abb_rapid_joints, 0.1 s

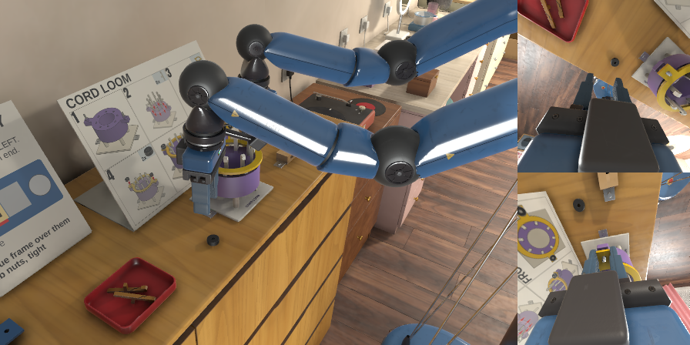R joints -20 55 51 0 -105 130, 677 3 1145, 1 1 -100, -94 34 0, 23. L joints 6 51 64 0 -112 -4, 696 280 1171, 4 0 -100, 4 -100 0, 38. Torso joints 831. Camera 464 869 1676, 18 -80 -58, -97 -23 2
T_ROB_R: MoveAbsJ [-20.0,54.9,51.0,0.5,-105.3,129.9], vmax, fine, tool0;
T_ROB_R: g_MoveTo 23.4;
T_ROB_L: MoveAbsJ [6.1,51.0,63.6,0.3,-112.2,-3.5], vmax, fine, tool0;
T_ROB_L: g_MoveTo 38.2;
Set_torso [831.3];

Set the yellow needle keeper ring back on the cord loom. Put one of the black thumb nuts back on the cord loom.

T_ROB_R: MoveAbsJ [-19.9,54.9,50.4,0.5,-104.7,129.9], vmax, fine, tool0;
T_ROB_R: g_MoveTo 9.5;
